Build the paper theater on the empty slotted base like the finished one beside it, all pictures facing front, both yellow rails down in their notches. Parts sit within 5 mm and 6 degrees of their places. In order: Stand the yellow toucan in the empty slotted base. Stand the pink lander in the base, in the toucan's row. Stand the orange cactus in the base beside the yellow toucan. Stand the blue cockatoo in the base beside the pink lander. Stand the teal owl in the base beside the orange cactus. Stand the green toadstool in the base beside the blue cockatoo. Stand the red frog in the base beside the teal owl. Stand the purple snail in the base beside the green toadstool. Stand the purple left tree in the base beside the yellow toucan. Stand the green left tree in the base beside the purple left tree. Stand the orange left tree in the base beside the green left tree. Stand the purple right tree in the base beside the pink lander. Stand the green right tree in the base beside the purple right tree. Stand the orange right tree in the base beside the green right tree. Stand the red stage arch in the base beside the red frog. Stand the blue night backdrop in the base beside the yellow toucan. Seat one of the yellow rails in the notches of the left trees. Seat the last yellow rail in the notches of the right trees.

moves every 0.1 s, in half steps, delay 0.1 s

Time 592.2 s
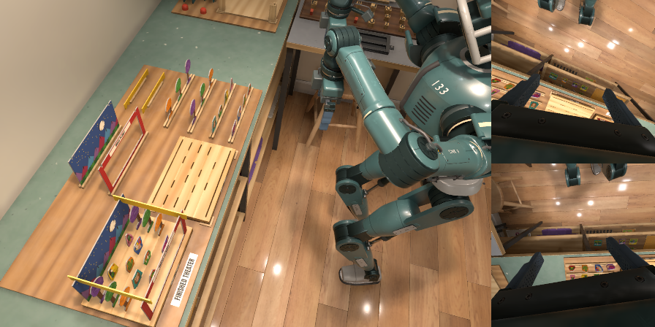C555 R570691498500600500493500400110e609649561 L556685426500600500493500400110e580642356

hold
B503501500
B509505501
B519510503
B529516504
B537520505
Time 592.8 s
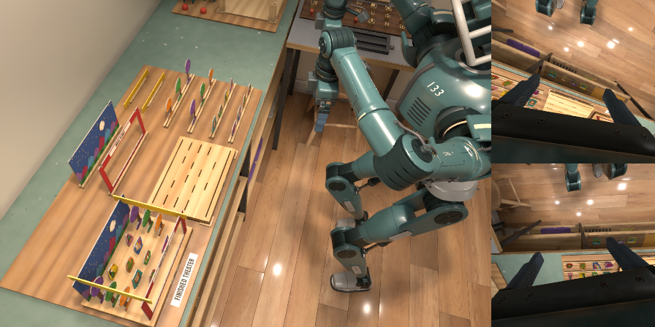C555 R564690495499600500493500400110e604649559 L551685423500600500493500400110e576642354

B544524505
B550527506
B555530507
B558532508
B559532508
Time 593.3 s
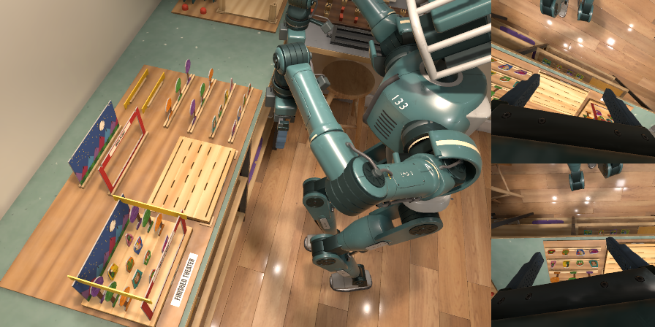C555 R536690480499600500496500400110e576649546 L524685408500600500495500400110e553642340

B558531507
B556530507
B553529507
B548527506
B542523505
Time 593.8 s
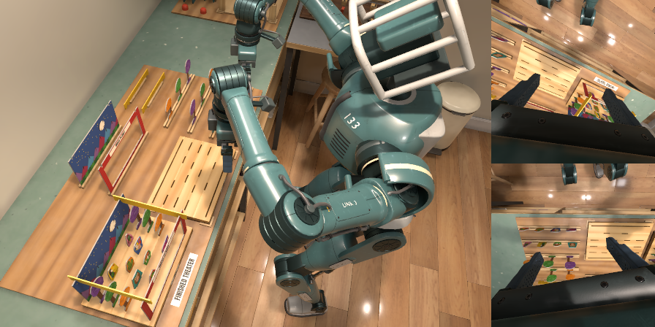C555 R503691462500600500498500400110e541649529 L493685390500600500498500400110e524642322

B535519505
B527514504
B517509502
B508504501
hold
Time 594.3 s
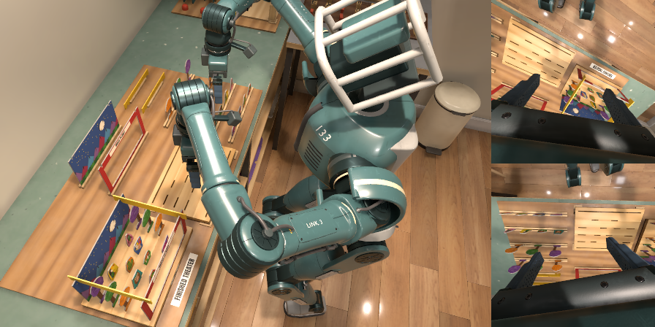C555 R487691453500600500500500400110e522649519 L478685380501600500499500400110e507642312

hold
hold
hold
E499500
E486506
E458517
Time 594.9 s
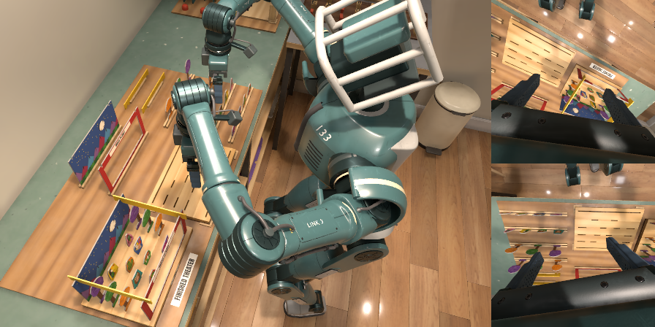C555 R487691453500600500500500400110e521649519 L479685381500600500500500400110e507642312

E427530
E406538
E406538
E429529
hold
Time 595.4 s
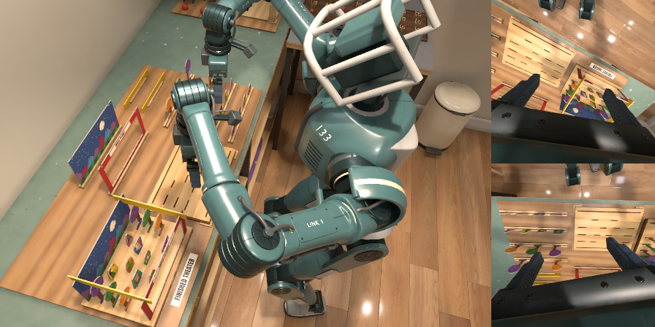C555 R487691453500600500500500400110e521649519 L478685380500600500500500400110e507642312

hold
hold
hold
hold
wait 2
R501514519500516500460 L507500471
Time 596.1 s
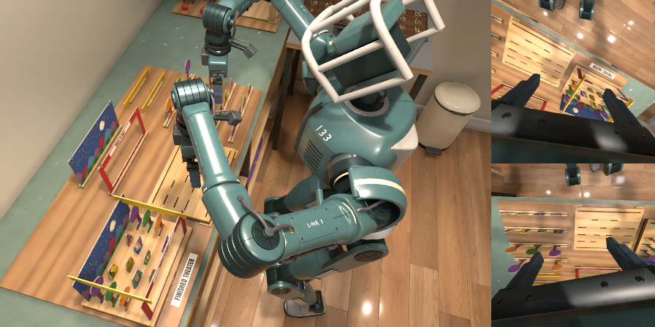C555 R487691453500600500500500400110e521649519 L478685380500600500500500400110e507642312

R503532539500536500460 L514500439
R504548555500548500460 L520500416
R504556563500554500460 L522500408
R503562565500562500460 L523500405e557522427
R503564565500568500460 L523500402e562522434
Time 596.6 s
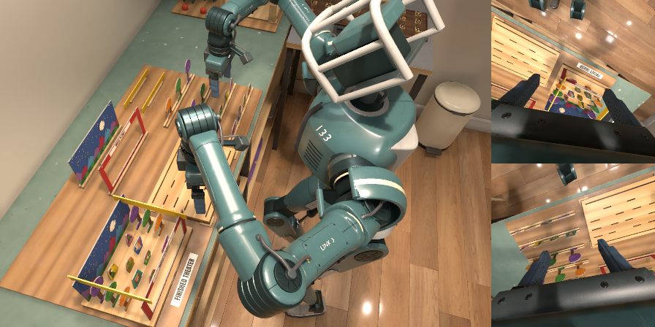C555 R488702465500600500462499408078e528655526 L483685362500600500500500400110e515646298

R504562567500570500460 L523500402e562528438
R504562567502572499461 L523500405e562530446
R503564565502574499500 L523500405
R503564565500574500500 L523502405
R504562567501572502500 L519500417
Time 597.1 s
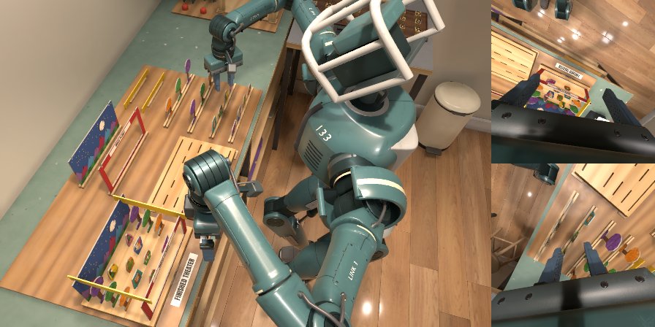C555 R488719483500600500412500452033e542666535 L489685335500600500500500400110e533654282

R504562567501570502500 L515500437
R503562565500564500500 L508500466
R501560562500558500500 L504500488
R502552552502550499500
R503540537502540499500
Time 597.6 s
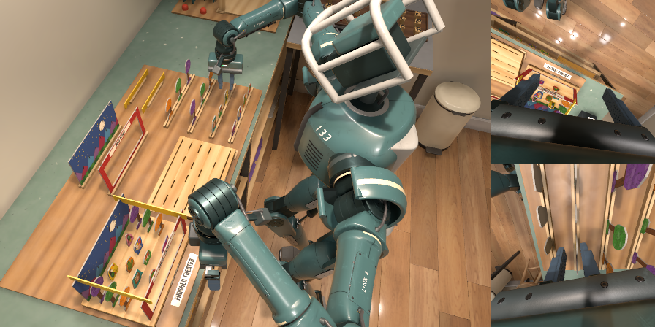C555 R489736501500600500401500511026e554674539 L492685324500600500500500400110e542660276

R502524521501522502500
R501512509
R499504503500500500500
hold
R500500500500500500500
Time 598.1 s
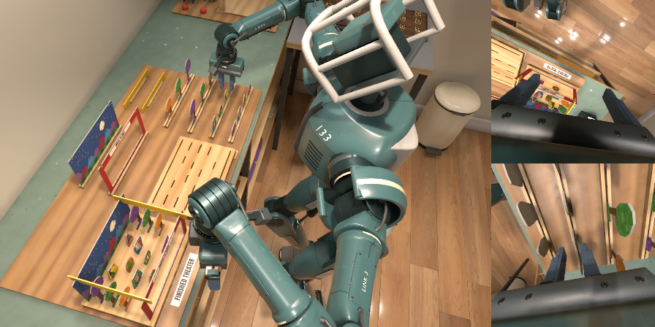C555 R489741505500600500403500525026e556675539 L492685324500600500500500400110e542660276

hold
R500502500
R496514501
R494528502
R497536502
R500536500
R500524500
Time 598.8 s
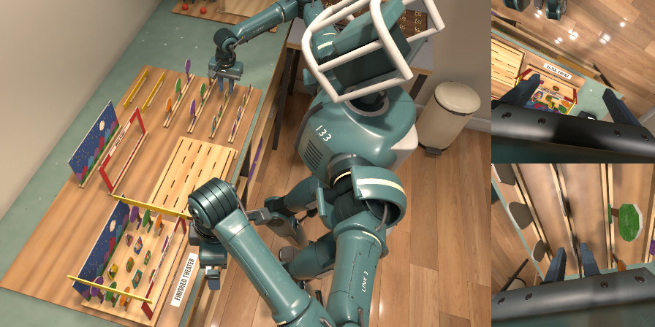C555 R489746505500600500403500525026e555676539 L492685324500600500500500400110e542660276

hold
hold
R500500500500500500474
hold
hold
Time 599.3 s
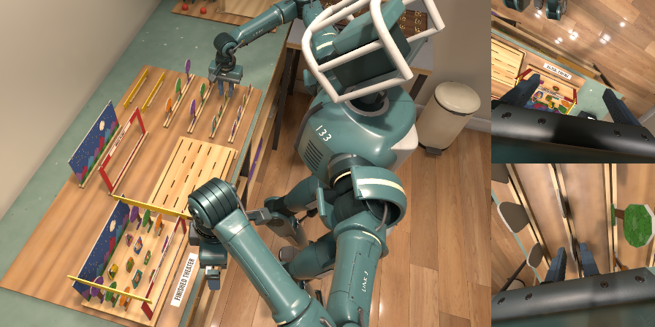C555 R489749505500600500403500525020e554676539 L492685324500600500500500400110e542660276

hold
hold
hold
R500494500
R499472498
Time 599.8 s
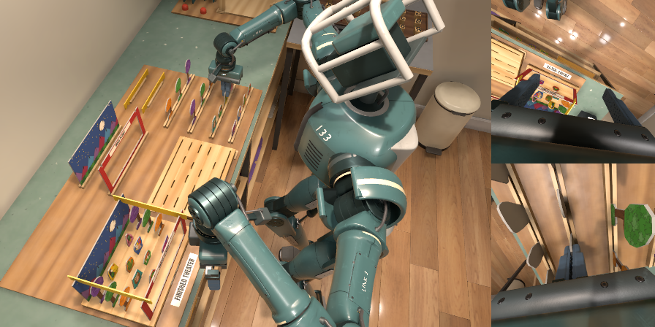C555 R489749505500600500403500525002e554676539 L492685324500600500500500400110e542660276

R499446496
R494428485
R486422468e479478495
R476440446e453470488
R469464426e434466482
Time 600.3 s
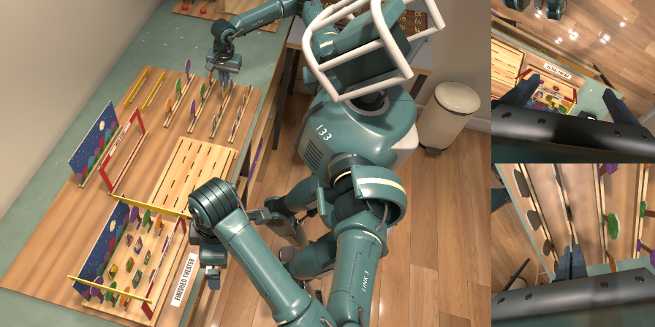C555 R487734502499600500403499525002e553673539 L492685324500600500500500400110e542660276

R464480411e419470473
R459486404e414472466
R460500402e409476455
R459508400e413478450
R459514400
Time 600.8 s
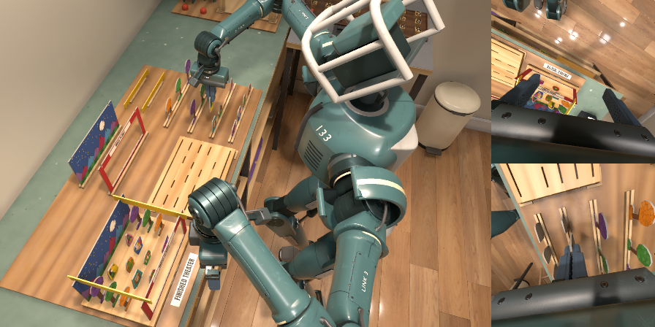C555 R477729475500600500403500525002e531665530 L492685324500600500500500400110e542660276

R460514402
R461516400
R459514400
R459514400
R460514402e440500415
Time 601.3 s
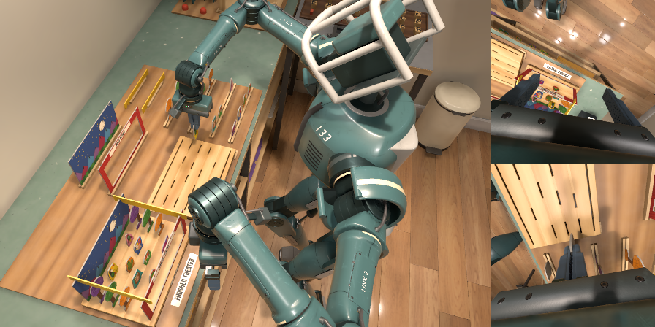C555 R465733448500600500403500525002e509663512 L492685324500600500500500400110e542660276

R460516402
R460516402
R460516402
R460514406
R468518425
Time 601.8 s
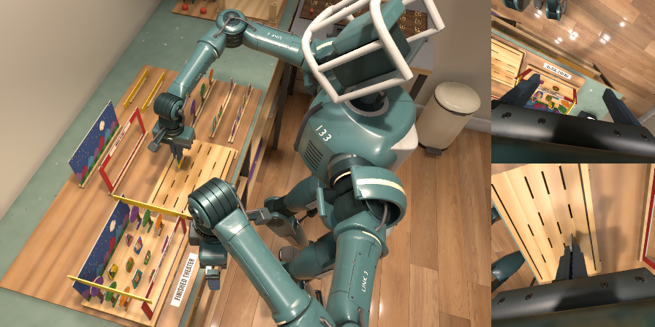C555 R455737421501600500403501525002e494666486 L492685324500600500500500400110e542660276

R480522449
R488520475
R494512492
hold
hold
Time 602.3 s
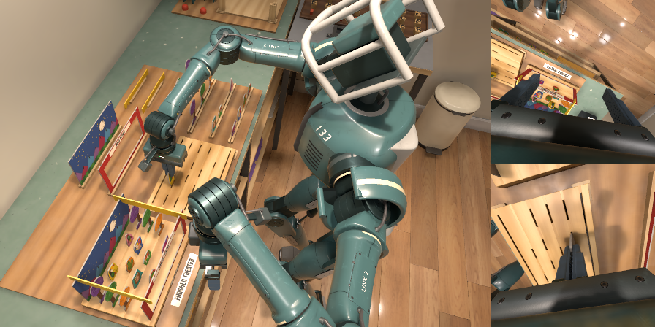C555 R451742411500600500403500525002e491670473 L492685324500600500500500400110e542660276

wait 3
R500502500
R501506502
R503510501
R503512501
R500512500
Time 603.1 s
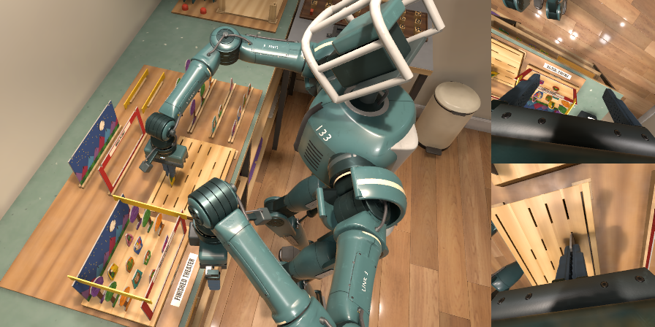C555 R451743411500600500403500525002e491671473 L492685324500600500500500400110e542660276

R500512500
R500512500
R500512500
R500512500
R500510500
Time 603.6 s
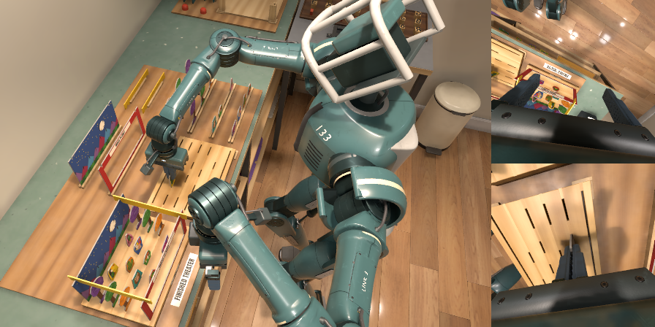C555 R451746411500600500403500525002e490673473 L492685324500600500500500400110e542660276

hold
hold
R500502500500500500517
hold
hold
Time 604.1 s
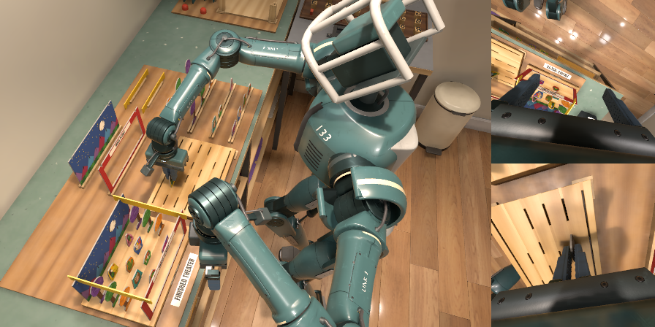C555 R451747412500600500403500525012e490673473 L492685324500600500500500400110e542660276

L500500500
R501488502
R502464503
R505452514
R512464535
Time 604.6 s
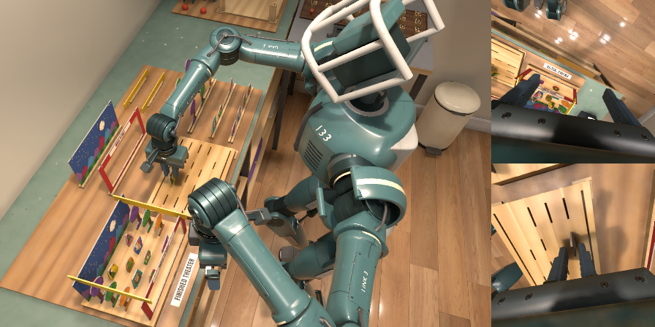C555 R451742412500600500403500525019e491672474 L492685324500600500500500400110e542660276

R523482559
R532494582e526482584
R536498596e535484595
R539500600e541488593
R537502598
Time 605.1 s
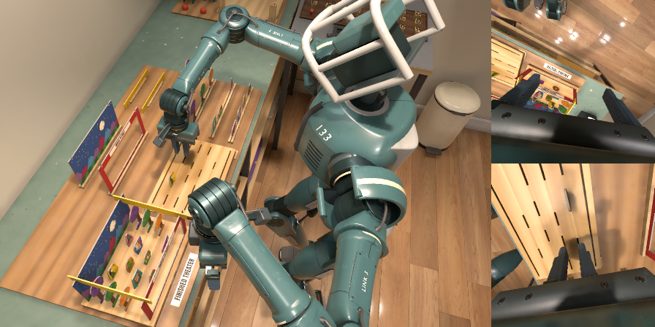C555 R459738432499600499403499525019e496666492 L492685324500600500500500400110e542660276

R537502598
R539500600
R539500600
R537500598
R537500598
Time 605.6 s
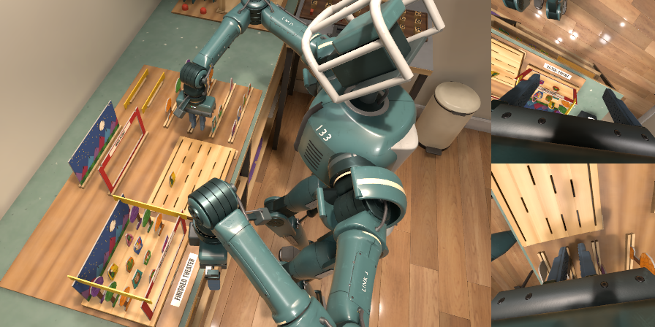C555 R469739459499600499403500525019e512666516 L492685324500600500500500400110e542660276

R537502598e582502563
R539502600
R537500598
R537500598
R537500598
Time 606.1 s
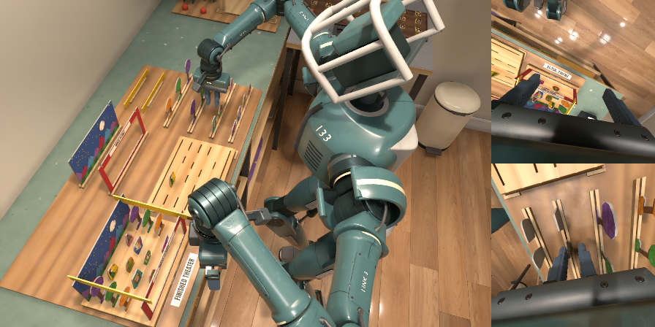C555 R479739486499600500403500525019e534669532 L492685324500600500500500400110e542660276

R537500598
R537502598
R539502600
R533502591
R528504573
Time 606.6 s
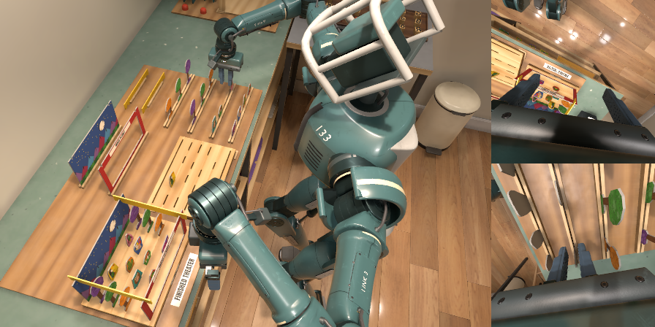C555 R490739513499600500403500525019e558675539 L492685324500600500500500400110e542660276

R520506551
R510504529
R503502512
hold
hold
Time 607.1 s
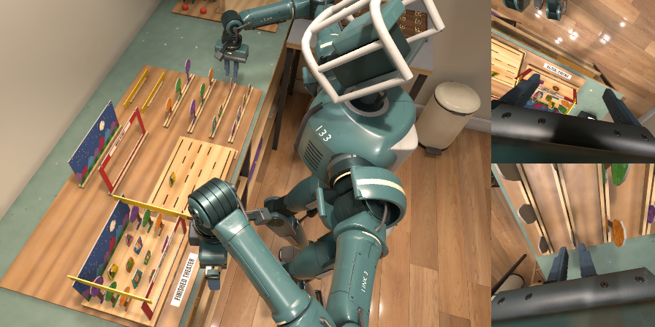C555 R493740522499600500403500525019e566678540 L492685324500600500500500400110e542660276

hold
R499518498
R500534500
R500538500
R500534500
R500520500
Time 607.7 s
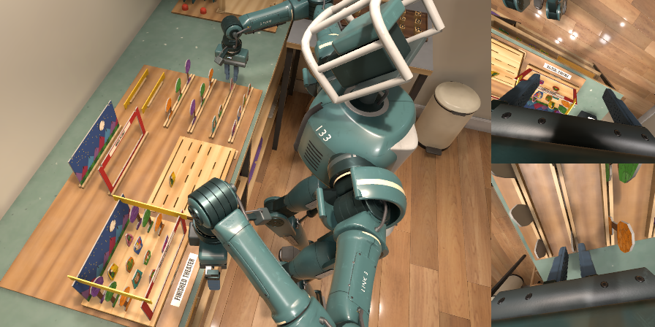C555 R493746522500600500403500525019e565678540 L492685324500600500500500400110e542660276

hold
hold
R500500500500500500481
hold
hold
hold
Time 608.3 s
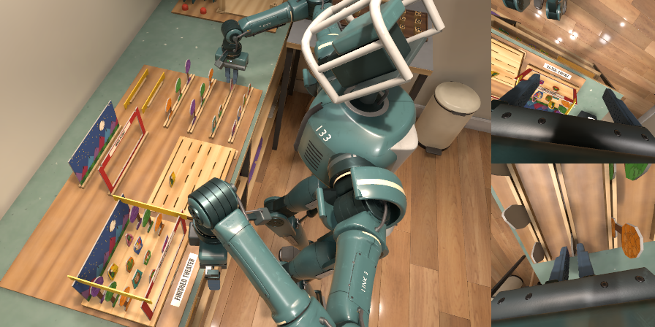C555 R493748522500600500403500525011e565678540 L492685324500600500500500400110e542660276

hold
hold
R500496500
R499474498
R497452492
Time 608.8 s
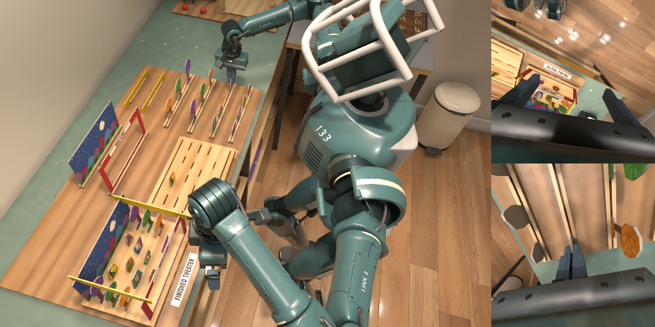C555 R493748522499600500403499525002e565678540 L492685324500600500500500400110e542660276

R490448471
R478452447
R467456426
R462460412e433472490
R460472406e425466486
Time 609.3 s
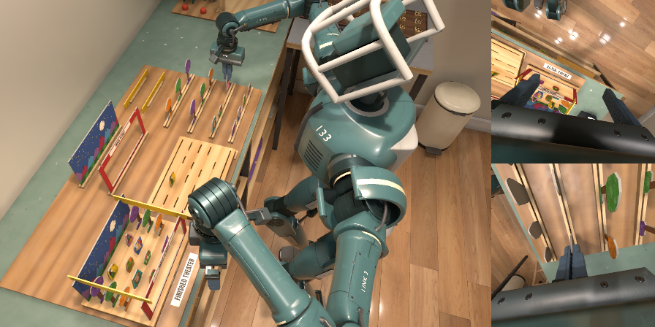C555 R489736512500600500403500525002e559676540 L492685324500600500500500400110e542660276

R458486403e419466480
R458500403e413472472
R457508401498500501500e409474462
R458512398
R459510400
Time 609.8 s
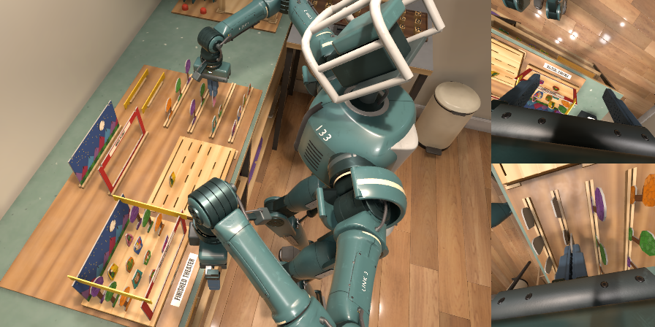C555 R478732486500600500403500525002e535667533 L492685324500600500500500400110e542660276

R457510401
R457510401
R459510400
R459510400e428492423
R458510403
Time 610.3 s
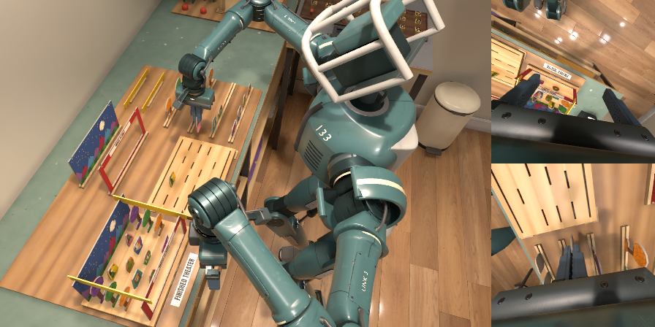C555 R466735458500600500403500525002e512665516 L492685324500600500500500400110e542660276

R459512407
R468516425
R478520447
R488516472
R494510492
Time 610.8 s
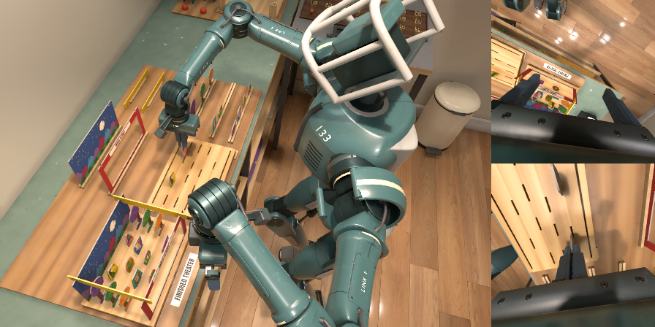C555 R457739436500600500403500525002e498666497 L492685324500600500500500400110e542660276

hold
hold
hold
R500502500
R503506501
R503510501
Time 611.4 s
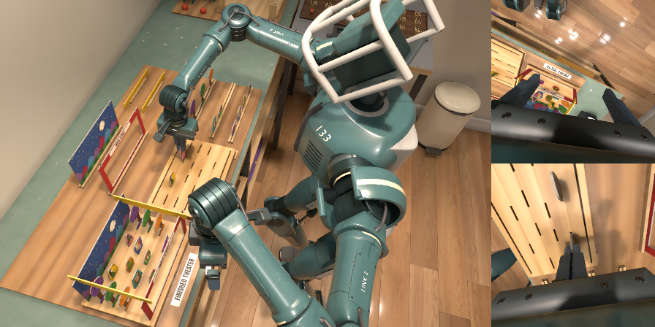C555 R456741435499600499403500525002e498667496 L492685324500600500500500400110e542660276

R503510501
R502510499
R500512500
R500512500
R501512502
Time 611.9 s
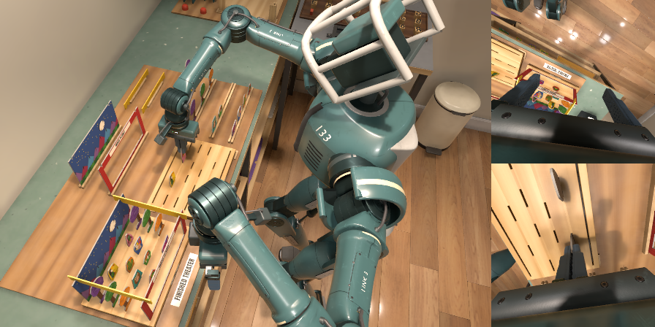C555 R457744435499600499403500525002e497669496 L492685324500600500500500400110e542660276

R500512500
R500512500
hold
hold
hold
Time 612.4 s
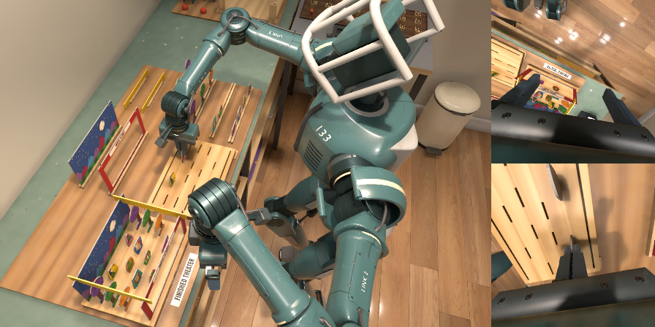C555 R457746435499600500403500525002e497670495 L492685324500600500500500400110e542660276

R500500500500500500517
hold
hold
hold
R500488500
R502466503
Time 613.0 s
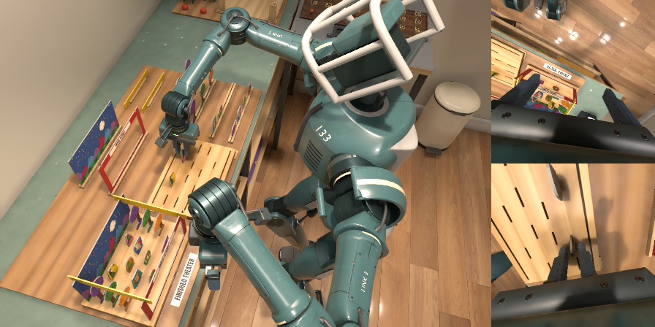C555 R457746435499600500403500525019e497670495 L492685324500600500500500400110e542660276

R509456513
R523466530 L500500500
R536480550
R552494569
R559500581e557494577
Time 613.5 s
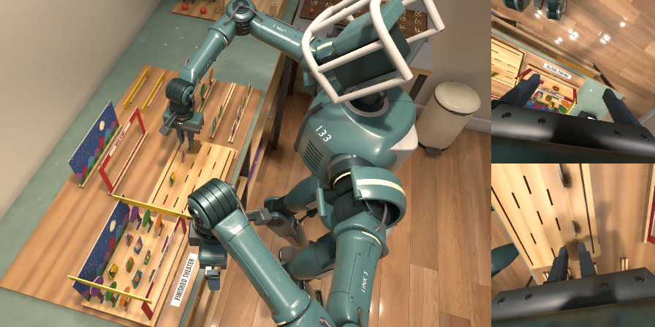C555 R460739440499600500403499525019e502666503 L492685324500600500500500400110e542660276

R562502584e566494576
R561502582
R562502581
R563502583
R562502584
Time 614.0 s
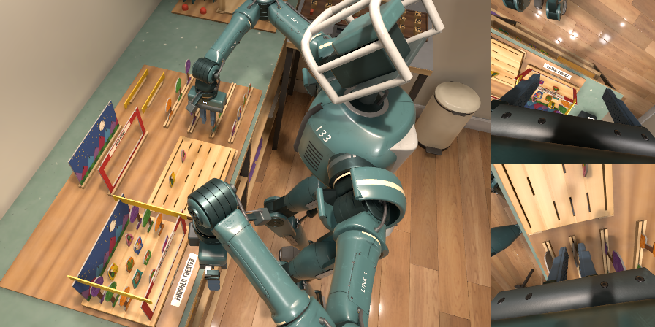C555 R478738463499600499403499525019e521666524 L492685324500600500500500400110e541660276

R561502582
R562502584
R562502584
R561502582
R556504576
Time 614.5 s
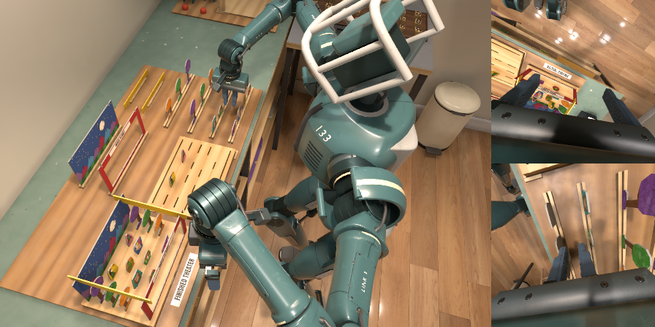C555 R495739486499600499403499525019e549673538 L492685324500600500500500400110e541660276

R546506561
R532506544
R516504523
R507502510
hold
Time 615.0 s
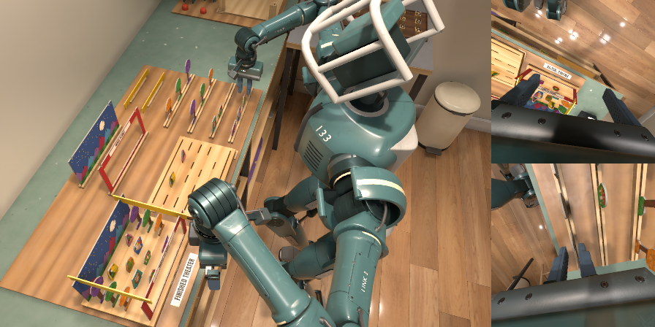C555 R505740501499600500403499525019e570679540 L492685324500600500500500400110e541660276

hold
hold
R500518500
R500534500
R500540500
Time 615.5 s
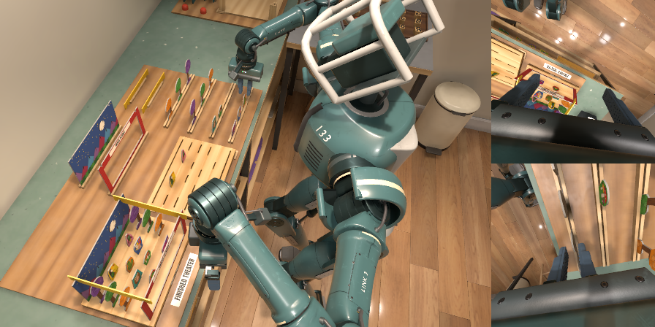C555 R506743501499600500403499525019e570679540 L492685324500600500500500400110e541660276

R500534500
R500520500
hold
hold
R500500500500500500481
hold
